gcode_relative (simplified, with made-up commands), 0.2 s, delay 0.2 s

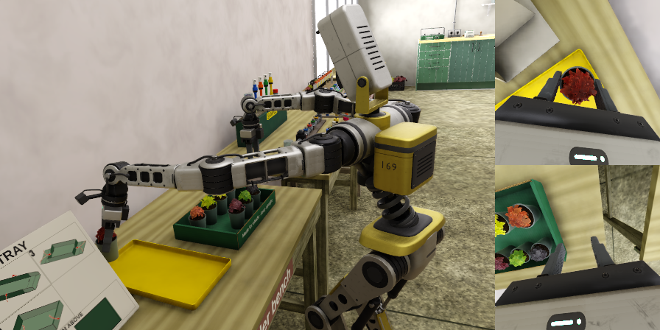R 520 62 962, 0 0 -100, 40 -91 0, 50. L 446 713 910, 13 32 -94, 92 -39 0, 58. Base. Camera -554 1007 1454, 72 -61 -35, -67 -74 -9

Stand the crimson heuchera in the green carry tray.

T2 G91 G1 X-11.9 Y-36.2 Z10.1 A0.0 B0.0 C0.4 S56.7
